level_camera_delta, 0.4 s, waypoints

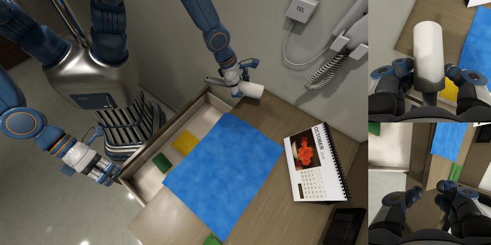R -220 470 97, 64 68 -36, 59 -73 -34, 20, tips 0 -22 116, 15 21 117, -15 20 117. L 202 494 419, 53 83 -16, -29 0 -96, 45, tips 0 34 115, 15 -34 117, -15 -34 117. Camera 1420, -2 88 48, 100 2 0

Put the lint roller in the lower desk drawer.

R500500500t500500500i500501500m500500500 L453527549501471500485t500492497i500509498m500506498
